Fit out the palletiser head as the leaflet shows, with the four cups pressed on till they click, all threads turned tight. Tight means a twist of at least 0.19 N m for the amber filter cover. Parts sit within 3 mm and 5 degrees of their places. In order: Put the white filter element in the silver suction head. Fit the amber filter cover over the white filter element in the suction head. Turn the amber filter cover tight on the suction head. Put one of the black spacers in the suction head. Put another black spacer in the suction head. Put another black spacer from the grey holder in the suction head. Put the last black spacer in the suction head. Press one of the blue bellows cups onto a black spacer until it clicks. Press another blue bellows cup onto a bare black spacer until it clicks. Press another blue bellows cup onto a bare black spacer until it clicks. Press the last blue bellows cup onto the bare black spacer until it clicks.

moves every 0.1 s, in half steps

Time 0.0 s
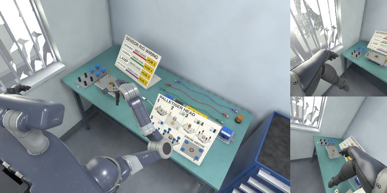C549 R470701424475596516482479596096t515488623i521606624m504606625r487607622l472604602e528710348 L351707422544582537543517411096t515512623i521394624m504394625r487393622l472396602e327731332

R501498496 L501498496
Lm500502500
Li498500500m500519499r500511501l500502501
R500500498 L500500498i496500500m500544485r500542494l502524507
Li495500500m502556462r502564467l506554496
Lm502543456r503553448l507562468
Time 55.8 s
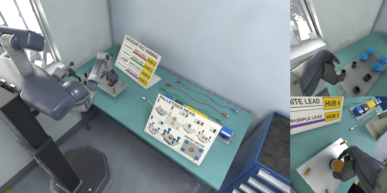C549 R446770519464592513588538470027t513518624i515574625m506545562r490543556l478541551e419737449 L372774538544584532557501418024t515480624i515426626m506456574r490460566l479461560e326759436

hold
R501498494499504504500t507527493i503477494
R501498494499518504500t506529492i503474493
R501496494500532502500t506530492
R501498494500536502500
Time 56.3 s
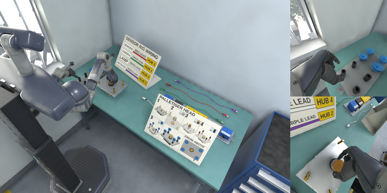C549 R446770519467592519582538457026t512518624i516574625m506545562r490543556l478542551e418737450 L372774538544584532557501418024t515480624i515426626m506456574r490460566l479461560e326759436

R501498494499536504500t508529492
R499498494499538504500
R499498494499538504500
R499498494499538504500t511529492
R499498494499536504500
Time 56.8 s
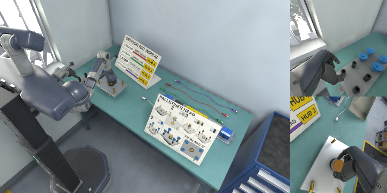C549 R446770519475592529562538432026t510519624i517574625m506545562r490543556l478542551e416734452 L372774538544584532557501418024t515480624i515426626m506456574r490460566l479461560e326759436

R499496494499526504500t513529492
R501498496501516504500
R501498496501514504500t516529492
R501498496500498500500
Rt517529492
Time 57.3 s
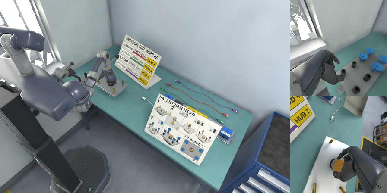C549 R446770519478593530558537428026t511519624i518574625m506545562r490543556l478542551e416733453 L372774538544584532557501418024t515480624i515426626m506456574r490460566l479461560e326759436

hold
hold
hold
Rt507520495i500481495 L504512499
R499498496502506502500t502506499i499495499 L508528501t500496500i500505500
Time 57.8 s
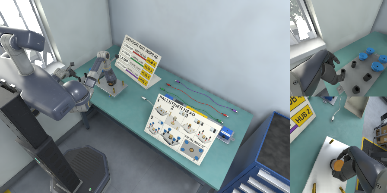C549 R446771519478593530558537427025t517519624i517574625m506545562r490543556l478542551e416733452 L373777538544584532557501418024t515480624i515427626m506456574r490460566l479461560e326759436

Rt500499500i500501500 L512540504t500497500i500504500
R499494496t500498500i500502500 L511544506t501492499i501508498m500500498r500500498l500500498
R499482496t501497500i500503500 L510536503t500496500i500506500m500500501r500500501l499500500
R501466494t501500500i500501500 L506522501498500498500m500500501r500500501l500500501
R504446484503496496500t500497500i500503500 L502510498t499498501l500500501
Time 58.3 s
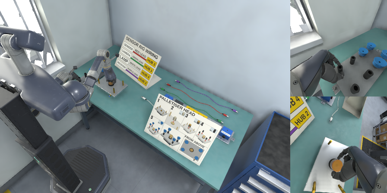C549 R447765518478592531556538427030t517516624i517577625m506545562r490543556l478542551e416732453 L375786540545584531557500418013t515474624i516435626m507457574r490460566l478461560e326759436

R508436469507490491500i500501500m500499503r500498502l500499502e465498493 Lt500497500i500505500
R516456440512480486500t499498500i499501500m500498507r500499504l500499503e440522463 Lt500496500i500506500
R525482411515472478500i498501500m500499508r500498507l501498506e454560427 Lt500495500i500506500
R530498397520468471500t499500500m500499507l501499503e484586395 Li501506500
R533508396523464467500m500500505r500500504 Lt500497499i501504498m500500499
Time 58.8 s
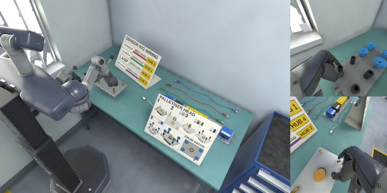C549 R453758499488590542579534449033t516514624i516579625m506543571r490541563l478540556e406744438 L375786540545584531557499418007t515470625i516440626m507456575r490460566l478461560e326759436

R532512401523464467500r500500502l500500502 Lt501492497i502509496m500500497r500500498l500500498
R528512415520468472500t499501500m500501502r500500502 Lt501487496i502513495r500500497l501500497
R522512426515472476500r500500502 Lt502486496m500500497
R522512432515474476500m500500501r500500502l500500502 Lt501486496m500500497r500500497l501499497
R521514434515476478500r500499501 Li502513496m500500497r500500497
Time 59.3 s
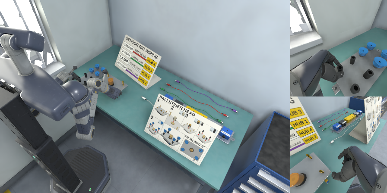C549 R460761478497583555596518479032t515514624i516579625m506544574r490541565l478540558e422760397 L375786540545584531557499418006t515469624i516441625m507456570r490460563l479461556e326759436

R522514432515478480500r500499501e601480340 Lm500500497l501500498
R522516432515478482500l501499501e587454342 Li502513495m500500497r500500497l500500498
R519520436510480485500e569434352
R514520443508484487500e554426376 L498498500t502487496m500500497r500500497l500500498
R510518459507490491500
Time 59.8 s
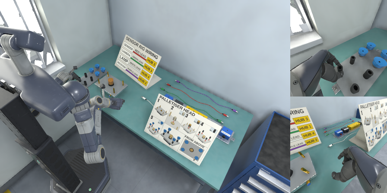C549 R465766462498577563600504498032t515514624i516579625m506543574r490540566l479539560e445747357 L376786540545584531557500418006t515469624i516441625m507456566r490460559l479460553e326759436

R506514475505494495500 Lm500500497r500499498l500499498
R502508488
R501502496
Lm500499498r499499499l500499499
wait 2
Lr500499499
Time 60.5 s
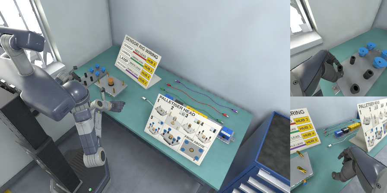C549 R466767460498576564600503500032t515514624i516579625m506543574r490540566l479539560e446742350 L376786540545584531557500418007t515469624i516441625m507455562r490458557l478459551e326759437

hold
R496500499
hold
hold
L498496498
L498486498
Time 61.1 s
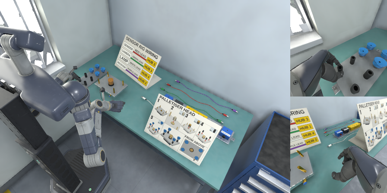C549 R466767460498576564600503500032t515514624i516579625m506543574r490540566l479539560e446742350 L375786540545584531557500418007t515469624i516441625m507455562r490458556l478459551e326759437

L500470498
L506446499
L517430496
L540426487500502502500
L567432481500504502500
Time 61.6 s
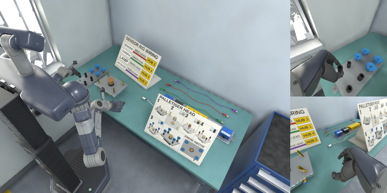C549 R466767460498576564600503500032t515514624i516579625m506543574r490540566l479539560e446742350 L380771539545584531557500418007t515469624i516441625m507455562r490458556l478459551e331760441

L584444479500504500500
L590454478500506500500
L594462477500506500500
L596468475500506500500
L599474473500506498500
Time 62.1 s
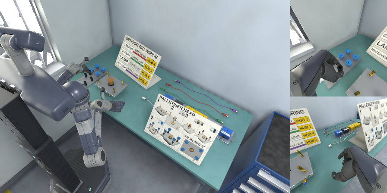C549 R466767460498576564600503500032t515514624i516579625m506543574r490540566l479539560e446742350 L406759533546584529553500415006t515469624i516441625m507455562r490458556l478459551e346759452

L599478473500506498500
L598480475500506500500
L598482475500508500500
L598486475t503486496i502512496r500499500
L598488475500506500500
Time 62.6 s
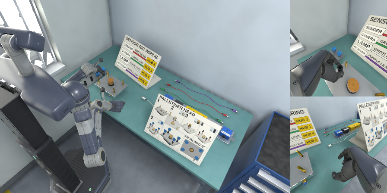C549 R466767460498576564600503500032t515514624i516579625m506543574r490540566l479539560e446742350 L434754526547584526548500412006t515469624i516441625m507455562r490458556l478459551e364754458

L599490473500506500500
L599492473500506498500
L592496476500506498500
L584500479
L569506481500504498500
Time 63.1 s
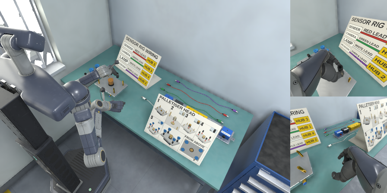C549 R466767460498576564600503500032t515514624i516579625m506543574r490540566l479539560e446742350 L461753520548584524544500410006t517469624i516441625m507455562r490457556l478459551e380744460

L551510485
L528512490
L511514495
hold
L498502500
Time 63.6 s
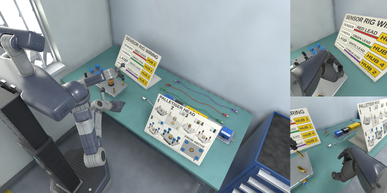C549 R466767460498576564600503500032t515514624i516579625m506543574r490540566l479539560e446742350 L469756517549584524543500410006t517469624i516441625m507455562r490457556l478459551e384741460

Lt500487496
hold
L496498499
hold
hold
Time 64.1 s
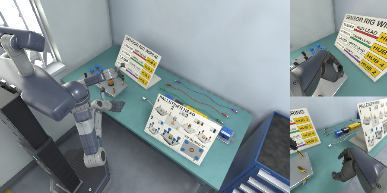C549 R466767460498576564600503500032t515514624i516579625m506543574r490540566l479539560e446742350 L469756517549584523543500410006t516469624i516441625m507455562r490457556l478459551e384741460

hold
L496498499
L496498501
hold
L496498499
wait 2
L498500498
L498504498498500502500
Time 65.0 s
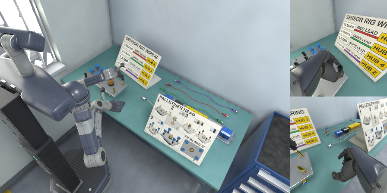C549 R466767460498576564600503500032t515514624i516579625m506543574r490540566l479539560e446742350 L469757518549584523543500410006t516469624i516441625m507455562r490457556l478459551e384741460

L498506498
L496508497
L496510497
L498510500
L498510500
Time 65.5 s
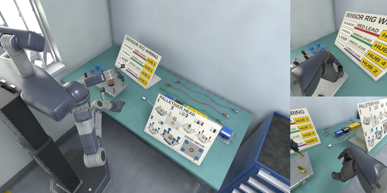C549 R466767460498576564600503500032t515514624i516579625m506543574r490540566l479539560e446742350 L469759517549584523543500410006t516469624i516441625m507455562r490457556l478459551e384741460

L496510499
L496510499
hold
hold
hold
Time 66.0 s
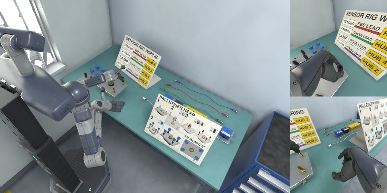C549 R466767460498576564600503500032t515514624i516579625m506543574r490540566l479539560e446742350 L469761517548585523543500410006t516469624i516441625m507455562r490457556l478459551e383742460

L498514498
L498532498
L496538499
L496536499
L498528500
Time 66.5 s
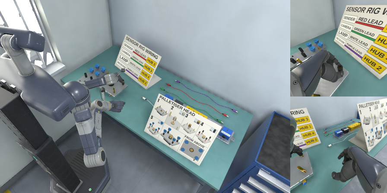C549 R466767460498576564600503500032t515514624i516579625m506543574r490540566l479539560e446742350 L469769517548585523543500410006t516469624i516441625m507455562r490457556l478459551e382743459

L496518499t501490497i501510497
L496508499t500497499i500503499
L496504499t500501500i500499500
Lt500502500i500498500
Lt500503500i500497500
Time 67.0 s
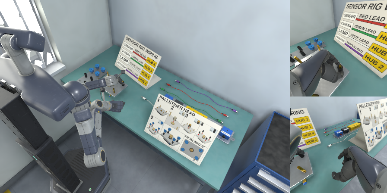C549 R466767460498576564600503500032t515514624i516579625m506543574r490540566l479539560e446742350 L469772517548584523543500410009t516471624i516439626m507455562r490457556l478459551e381744459

Lt500504500i500496500
Lt500505500i500493500m500501505r500502503l500500503
Lt500502500i499494500m500501504r500503504l500501503
Lt500499500i499498500m500502508r500502507l501502506
L498490498t500504501i499494500m499501507l500501504
